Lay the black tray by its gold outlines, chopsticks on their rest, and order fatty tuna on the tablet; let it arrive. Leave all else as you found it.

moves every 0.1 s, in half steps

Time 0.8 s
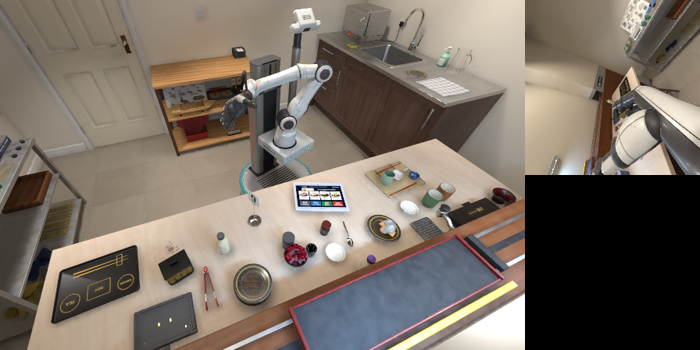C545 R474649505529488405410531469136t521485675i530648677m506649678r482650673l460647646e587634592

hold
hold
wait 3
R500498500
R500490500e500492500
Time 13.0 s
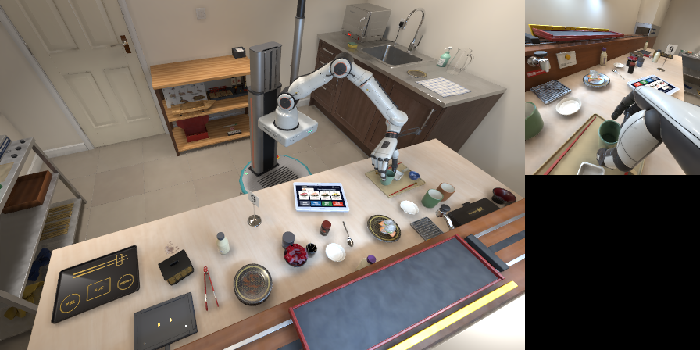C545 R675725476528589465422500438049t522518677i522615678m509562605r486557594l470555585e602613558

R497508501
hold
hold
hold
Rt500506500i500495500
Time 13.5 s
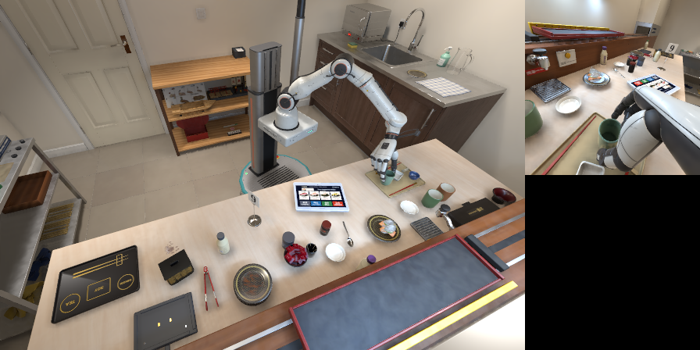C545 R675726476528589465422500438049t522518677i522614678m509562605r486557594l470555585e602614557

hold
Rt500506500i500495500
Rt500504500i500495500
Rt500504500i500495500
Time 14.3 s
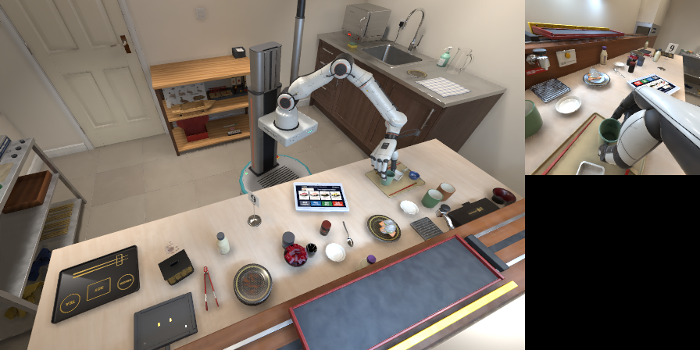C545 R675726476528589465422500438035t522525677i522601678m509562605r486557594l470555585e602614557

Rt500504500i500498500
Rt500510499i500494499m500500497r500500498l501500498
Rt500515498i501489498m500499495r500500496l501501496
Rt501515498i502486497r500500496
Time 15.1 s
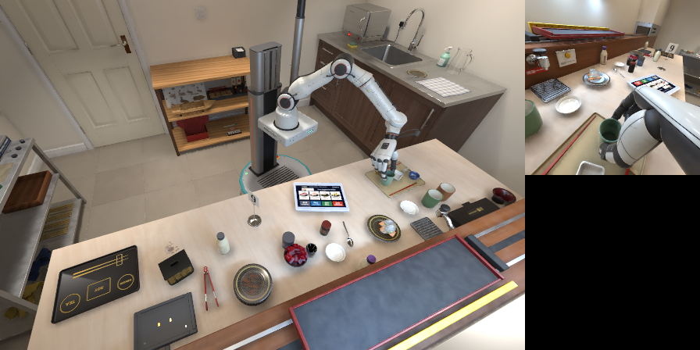C545 R675726476528589465422500438030t521528676i522600678m509561596r486558586l470557577e602614557

R497486501m500500496r500501496l500500497
R497468501m500500496r499501496l500501497
R491448491m500501497r499501497l500501497
R482432479500502500500
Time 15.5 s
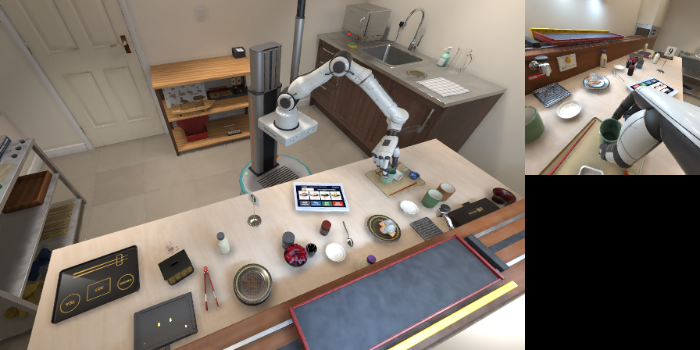C545 R674718475528589465422500438031t522529676i521600678m509562591r486558581l469559574e600611558

R466428461m500502498r500502498l500501498
R451432444500504500500
R441440429
R438446425500504500500
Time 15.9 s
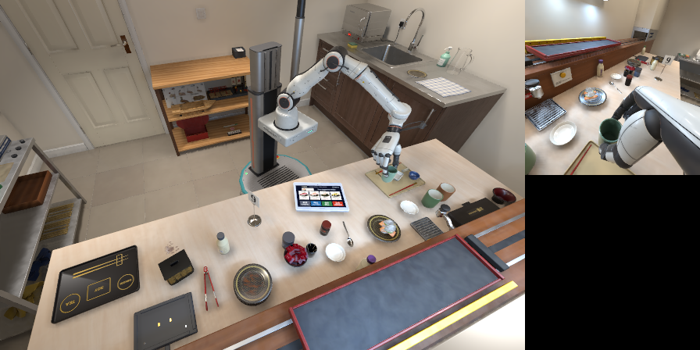C545 R665706464527590465420500439032t522529676i521600678m509563589r486560580l469560572e591605556

R437448427
R437448427497504501500
R441450432497504501500
R448456440500504500500
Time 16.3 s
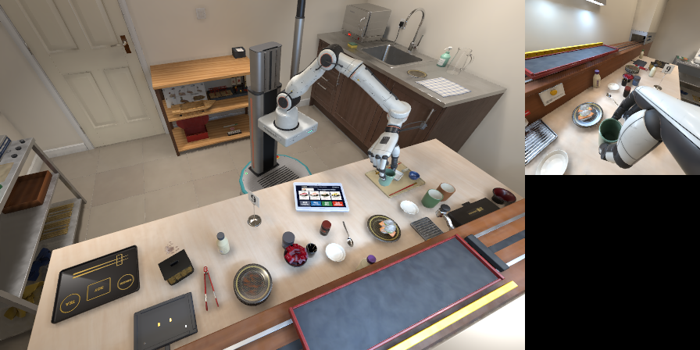C545 R651694447526590464419500441031t522529676i521600678m509563589r486560579l469560572e584601552

R457464449
R465470460
R476478473497502501500
hold
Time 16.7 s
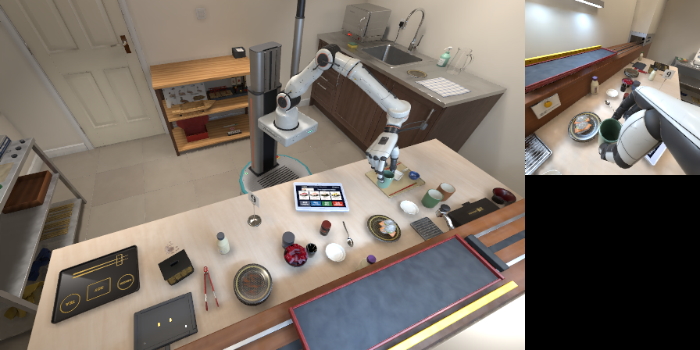C545 R645689439526590464418500442031t522529676i521600678m509563589r486560579l469560572e580600550

hold
hold
R497498501
B500499499
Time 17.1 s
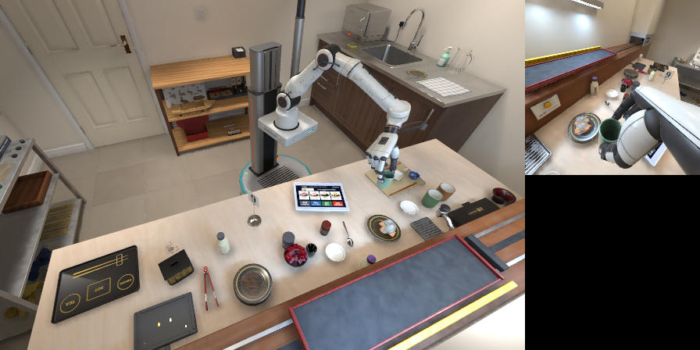C545 R645689439525590463418500443031t522529676i521600678m509563589r486560579l469560572e580600550

B501494497
Rt500515498i503484497m500501500r499501500 B501488494
B502481490
B502475486
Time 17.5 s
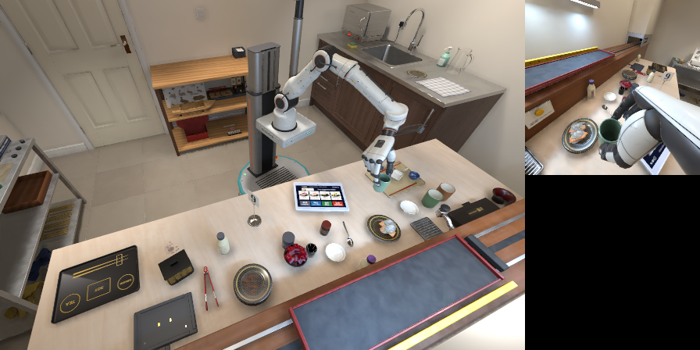C545 R639689434524590463417499444032t521528677i522599678m509564589r485561580l469560572e576601545

B502468484
B503463481
B503457477
B503452474
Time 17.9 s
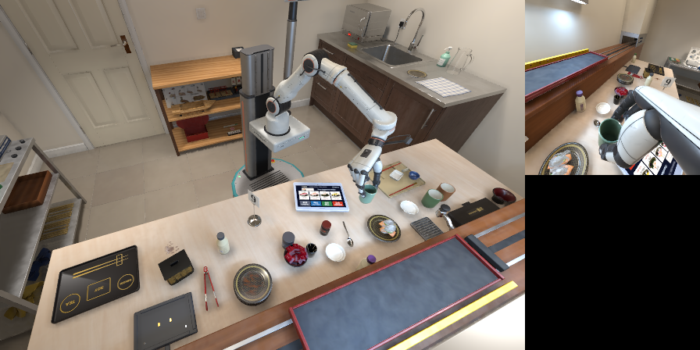C545 R617689417522590461414499449032t521528677i522599678m509564589r485561580l469560572e561601532

B504447472
B504442469
B504439467
B504435465
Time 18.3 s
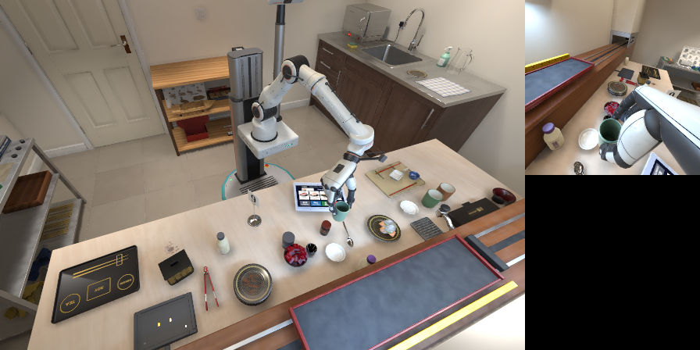C545 R582689394519590460410500457032t521528677i522599678m509564589r485561580l469560572e537601514

B504433464
B504430463
Rt502516497i501485497 B504429462
B505426461
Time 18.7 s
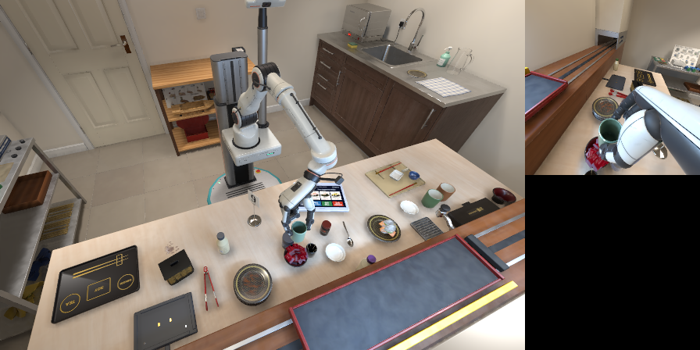C545 R530689367514590458405500469032t521528677i522600678m509564589r485561580l469560572e505600494

B505428462
B504427461
B504428461
B504428461
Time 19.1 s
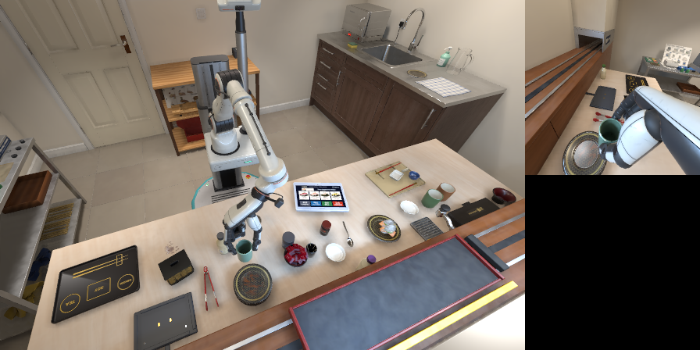C545 R479689348509590456402500480032t521529677i521600678m509564589r485561580l469560572e469600478

B504429462
B504433465
B504435465
B504440467
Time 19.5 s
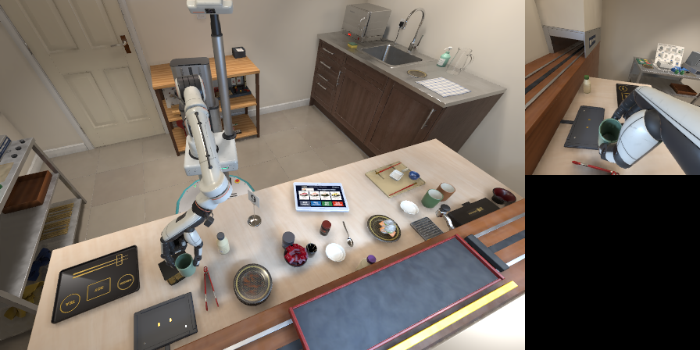C545 R431689336504590456400500491032t521529677i521600678m509564589r485561580l469560572e434600466

B504443469
B504448472
B504452474
B503457478
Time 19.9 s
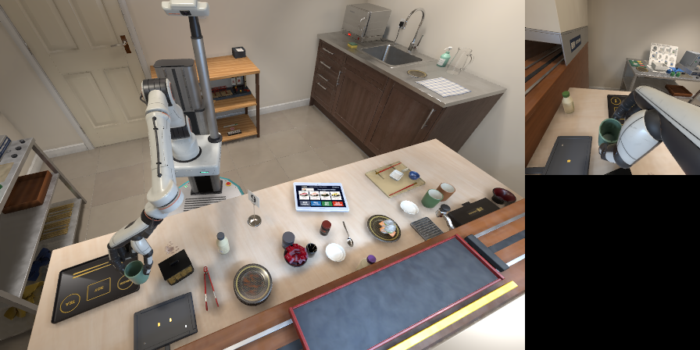C545 R393689331500590456400500499032t521529677i521600678m509564589r485561580l469560572e406600459

B503462480
B502468483
B502475486
B502481490
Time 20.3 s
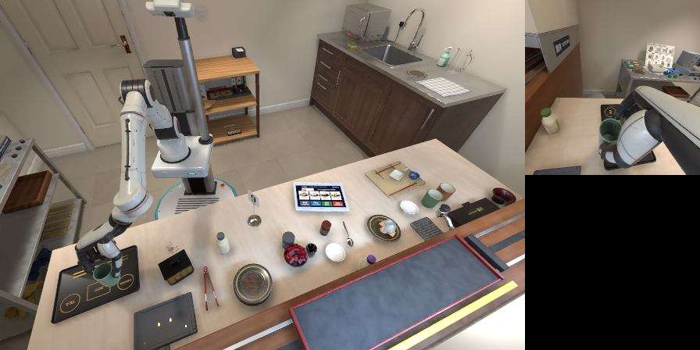C545 R372689329499590456400500503032t521529677i521600678m509564589r485561580l469560572e388600457

B501488493
B500494497
hold
hold
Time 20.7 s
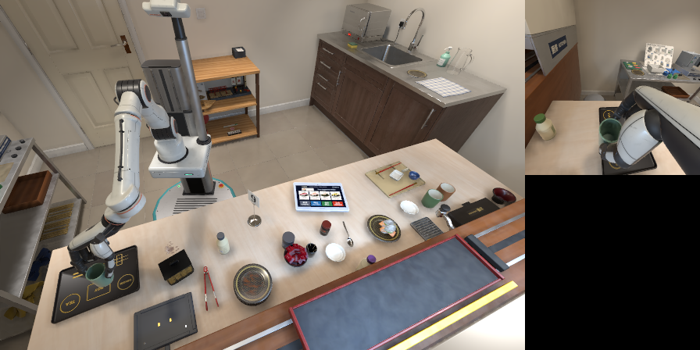C545 R367689329498590456400500505032t521529677i521600678m509564589r485561580l469560572e384600456

hold
hold
R480506499
R459516497
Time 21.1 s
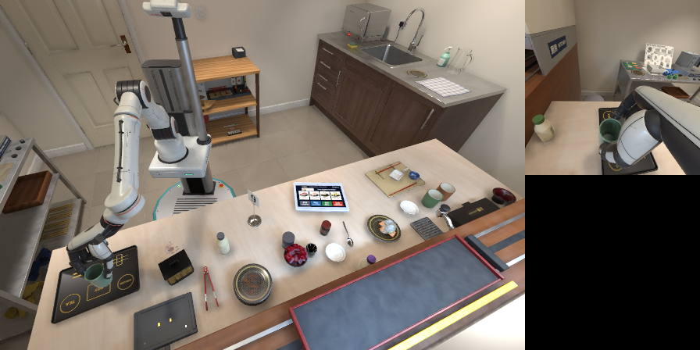C545 R366690329497590456400500505032t521529677i521600678m509564589r485561580l469560572e383601456

R440526492500502500500
R427530490
R417534487498502500500
R411538488498504500500
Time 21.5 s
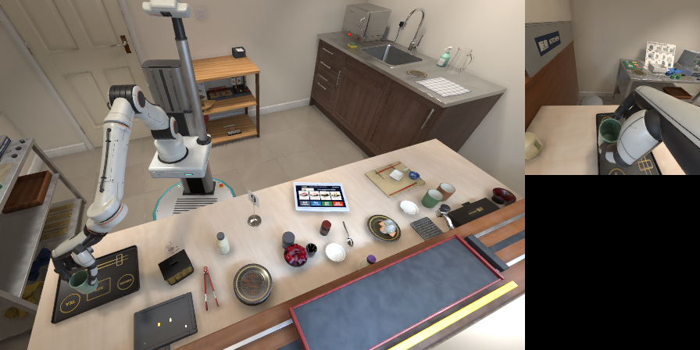C545 R350697326497590456400500506032t521529677i521600678m509564589r485561580l469560572e378603452

R411538488
R411540488500504500500
R409538488
R413538488498504500500
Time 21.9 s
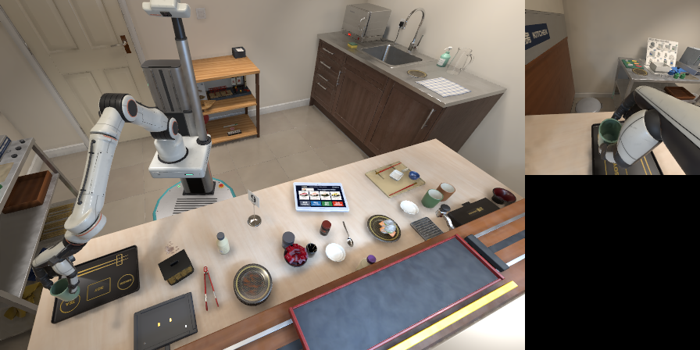C545 R329707322496590456400500509032t521529677i521600678m509564589r485561580l469560572e371608446

R423538490
R438542492
R465544498498502502500
R490546500
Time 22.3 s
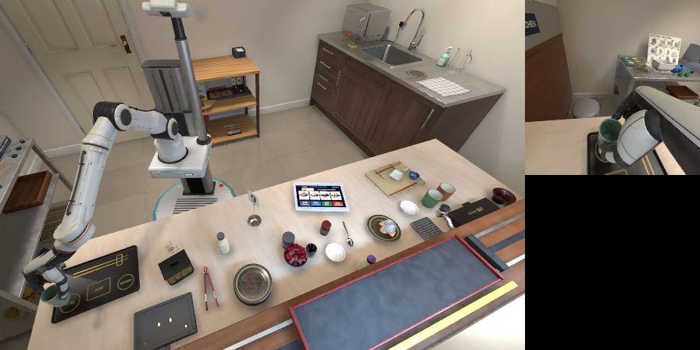C545 R318717320496590456400500510032t521529677i521600678m509564589r485561580l469560572e365614441

R500540502
R502528502500502500500
R502514502500502500500
hold
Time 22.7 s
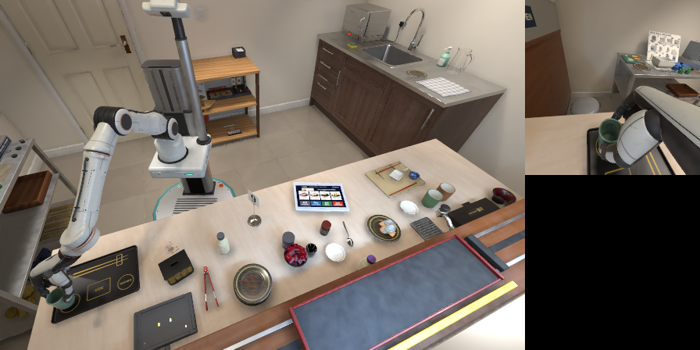C545 R318723320495590456401500511032t521529677i521600678m509564589r485561580l469560572e365617439

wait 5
R502498502
hold
hold
hold
R500498502
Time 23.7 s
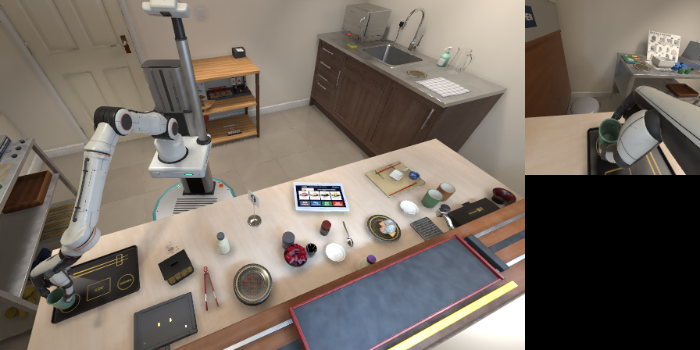C545 R318723320495590456401500511032t521529677i521600678m509564589r485561580l469560572e366617439

R500502500
R500506500
R502508500
R502506502
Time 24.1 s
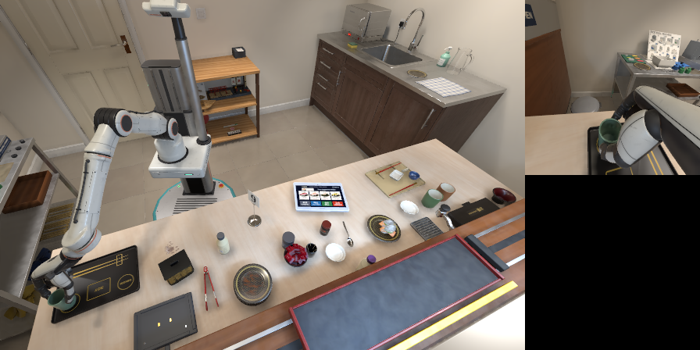C545 R318725320495590456401500511032t521529677i521600678m509564589r485561580l469560572e365618438

R500506502
R498504502
R500504502
R500498502
Rt499516497
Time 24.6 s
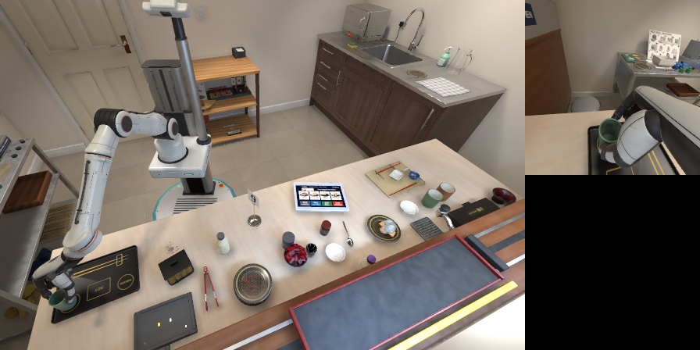C545 R318726320495590456401500511032t522529677i521600678m509564589r485561580l469560572e366619438

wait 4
Rt500508499i501492499
Rt501500500i500499500
Rt500499500i500501500
Rt500499500i500501500
Rt500498500i500502500
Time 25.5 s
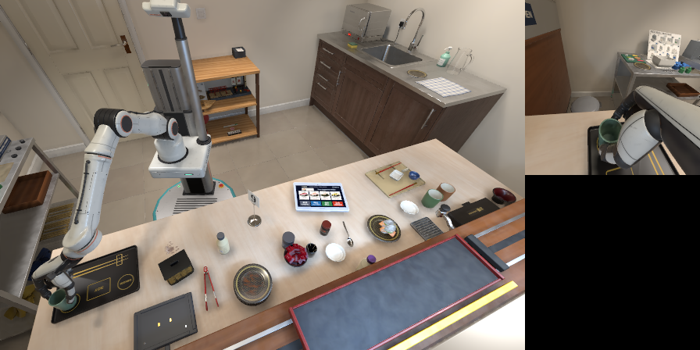C545 R318726320495590456401500511035t521527677i521602678m509564589r485561580l469560572e365619438

Rt500498500i500503500
Rt500492500i500510500m500498506r500499502l501498504
Rt500494500m500497510r500497509l500498504
Rt500497500m500498511r500499507l501497508
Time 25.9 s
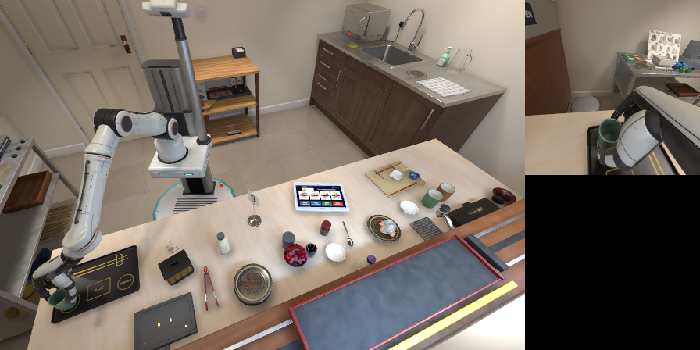C545 R318726320495590456401500511045t520520677i521611678m509561597r486558586l469557576e365619438

Rt501501500m500500508r500499504l500499505
Rm500501506r500500503l500500504
Rr500500503l501500502
R498488502r500500503l501500502
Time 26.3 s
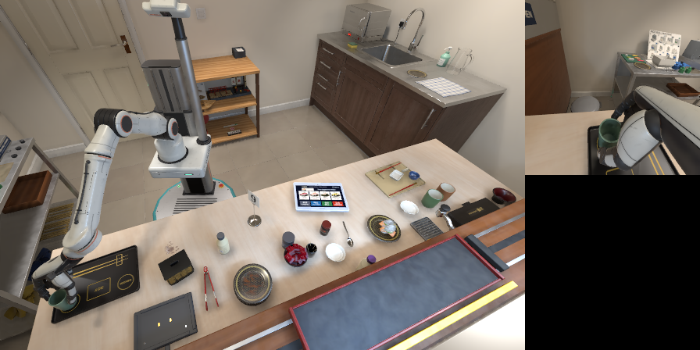C545 R318726320495590456401500511045t521521677i521612678m509562605r486558590l469556582e365619438

R498472502r500500503l501500502
R502452502l501500502
R508434501r500499502
R525422502500498498500l501499501
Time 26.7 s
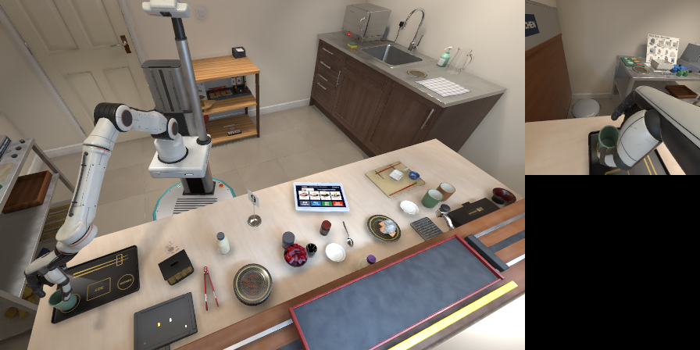C545 R319714320495589456401500511045t521521677i521612678m509562605r486558593l470556584e366615441

R551422504r500499501
R578438506500498498500
R598458504500498498500
R604480505502498498500
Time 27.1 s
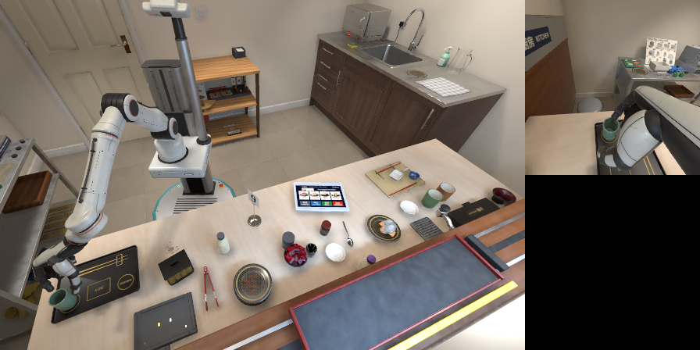C545 R337703321497589455400502509045t521521677i521612678m509562605r486557594l470555584e372608446

R606492505501496496500
R608496507
R607500507501496496500
R607500507
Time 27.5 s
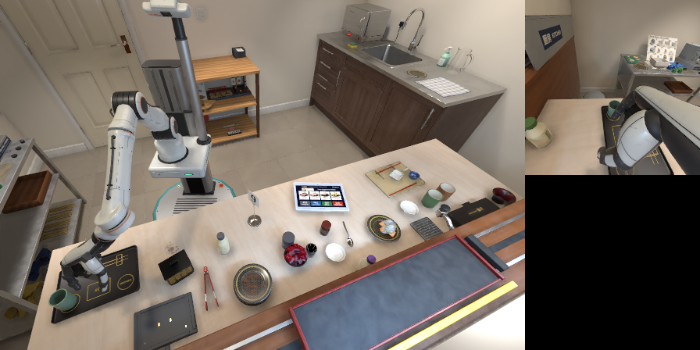C545 R361702322500590456400504507045t521521677i521612678m509562605r486557594l470555584e381607448

R605500507499498496500
R598500506499498496500
R588500504
R572500505502496498500
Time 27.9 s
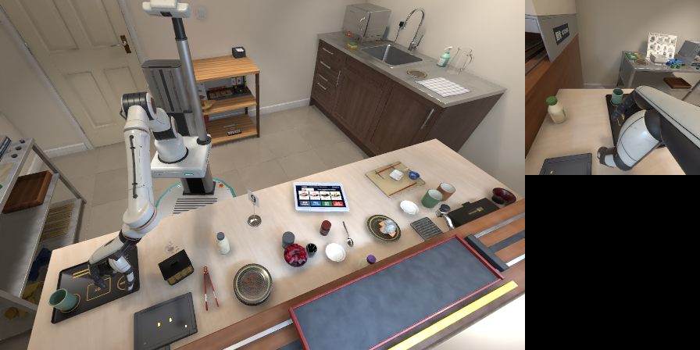C545 R381702323502589455400505507045t521521677i521612678m509562605r486557594l470555584e389608448

R558500505
R537498502
R516500501500500498500
R502500502
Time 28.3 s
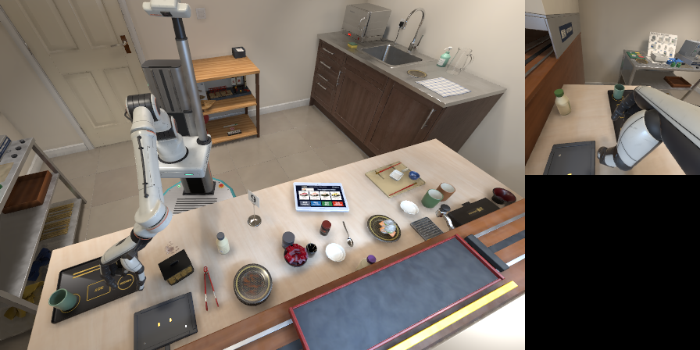C545 R388702324503590456400506506045t521521677i521612678m509562605r486557594l470555584e392610447

hold
hold
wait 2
R496498503
hold
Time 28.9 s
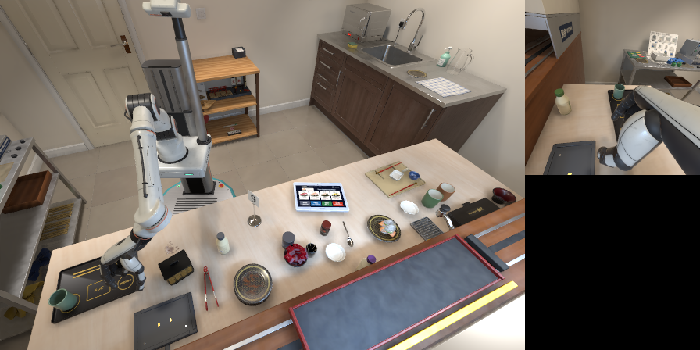C545 R388702324503590456400506505045t521521677i521612678m509562605r486557594l470555584e392609448

hold
hold
B500501501
B500506503
B500513507
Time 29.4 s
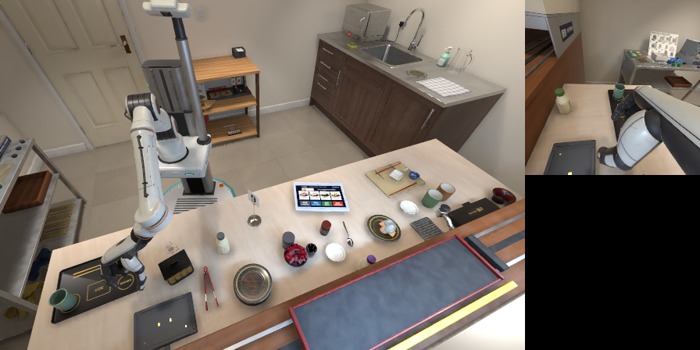C545 R389702324503590456400506505045t521521677i521612678m509562605r486557594l470555584e393609448

B500520511
B499527516
B499532519
B499538522
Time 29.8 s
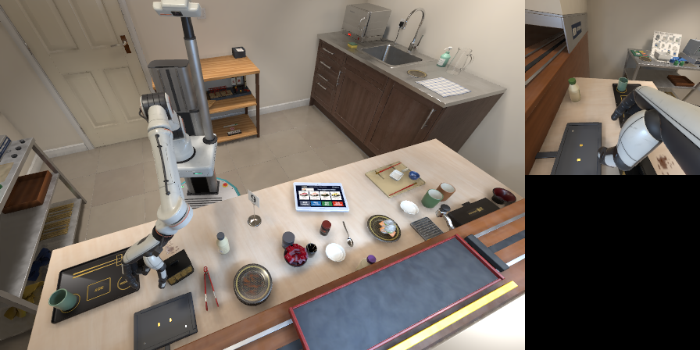C545 R409702325506590456400506500045t521521677i521612678m509562605r486557594l470555584e407609449

B499544525
B498549529
B498554532
R500498502 B498559534
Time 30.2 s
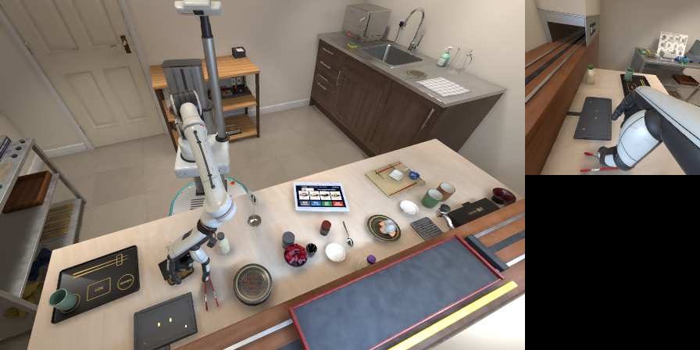C545 R447702330509590457401506492045t521521677i521612678m509562605r486557594l470555584e434609454

B498562536
B497566539
B497569541
B497572542
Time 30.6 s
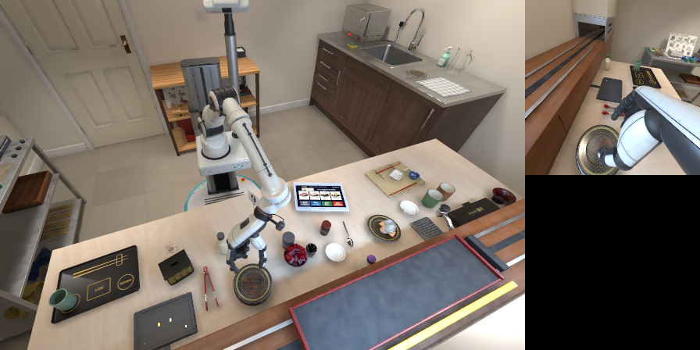C545 R497702342514590458402506481045t521521677i521612678m509562605r486557594l470555584e470609463

B497572542
B497572542
B497573543
B496573543
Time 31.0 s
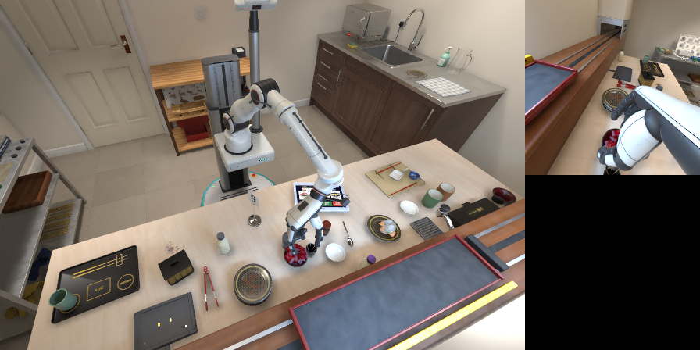C545 R551702362519590460405506468045t521521677i521612678m509562605r486557594l470555584e509609478

B496572542
B497569540
B498568540
B498565538
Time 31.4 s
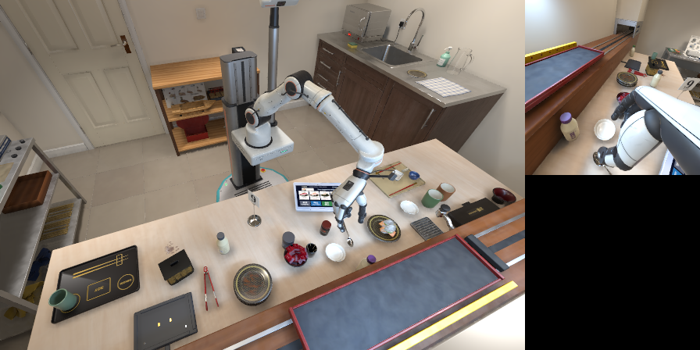C545 R599702387524590463410506457045t521521677i521612678m509562605r486557594l470555584e543609498

B497562536
B497557533
B498552531
B499548529
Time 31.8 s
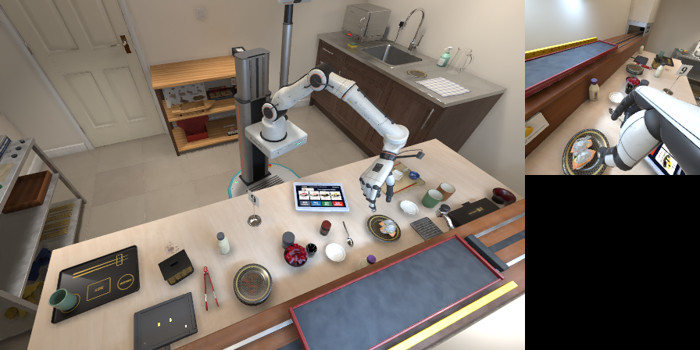C545 R637702413528590465415506448045t521521677i521612678m509562605r486557594l470555584e570609517

B499542525
B499536521
B499530517
B500523514
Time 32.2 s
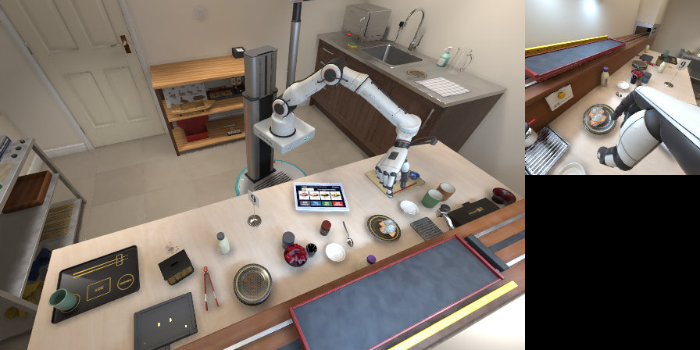C545 R658702430529590467418506443045t521521677i521612678m509562605r486557594l470555584e586609531

B500517510
B500511506
hold
hold
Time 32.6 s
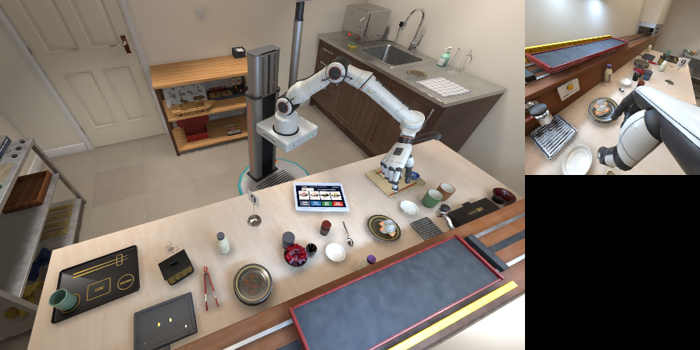C545 R667702438530590468420506441045t521521677i521612678m509562605r486557594l470555584e591609536

hold
hold
R501498503
R514498515t500498500i500502500
